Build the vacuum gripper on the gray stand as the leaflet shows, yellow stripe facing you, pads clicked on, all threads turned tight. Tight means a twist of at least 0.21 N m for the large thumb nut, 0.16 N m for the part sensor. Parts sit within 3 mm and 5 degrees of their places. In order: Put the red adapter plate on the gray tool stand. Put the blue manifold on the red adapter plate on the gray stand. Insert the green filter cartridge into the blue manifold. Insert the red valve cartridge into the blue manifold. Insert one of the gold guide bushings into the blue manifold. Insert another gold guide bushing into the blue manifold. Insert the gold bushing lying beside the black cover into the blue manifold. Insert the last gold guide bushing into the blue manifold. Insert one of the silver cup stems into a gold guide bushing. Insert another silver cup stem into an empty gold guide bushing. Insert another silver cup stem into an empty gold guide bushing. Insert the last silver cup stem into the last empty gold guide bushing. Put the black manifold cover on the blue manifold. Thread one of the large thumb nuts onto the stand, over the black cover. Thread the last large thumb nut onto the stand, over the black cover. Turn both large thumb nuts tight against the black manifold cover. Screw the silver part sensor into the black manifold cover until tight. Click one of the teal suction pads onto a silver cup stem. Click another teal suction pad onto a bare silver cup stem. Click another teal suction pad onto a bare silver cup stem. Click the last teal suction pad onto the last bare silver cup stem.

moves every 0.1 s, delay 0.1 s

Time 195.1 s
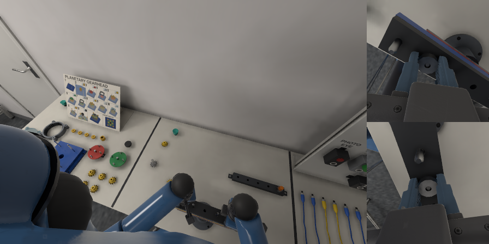C552 R544695277501600500554499584027e558650199 L497695292500600500599500490028e434651247

R500500499501553500500 L501500500500553500500
R500500499501553500500 L501500500500554500500
R500500498501553500500 L501500500500554499500
R500500498501553500500 L501500500500554499500
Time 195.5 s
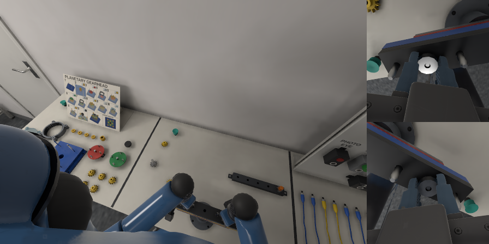C552 R544695277501600500598499518027e557650199 L497695292499600500560500420028e433651247

R500500498500553501500 L501500500500554499500
R499500498500553501500 L501500500499553499500
R499500498500554501500 L501500500499553500500
R499500498500554501500 L501500500500554500500
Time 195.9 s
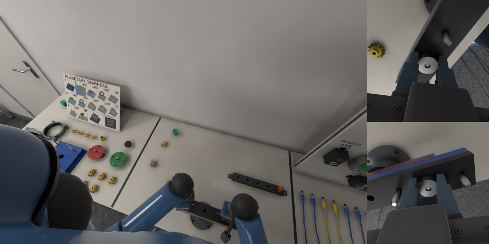C552 R544695277501600500580499440027e557650199 L497695292499600499482499402028e433651247

R499500498501552501500 L501500500500552499500
R500500500500489500500 L500500500500488500500
hold
hold
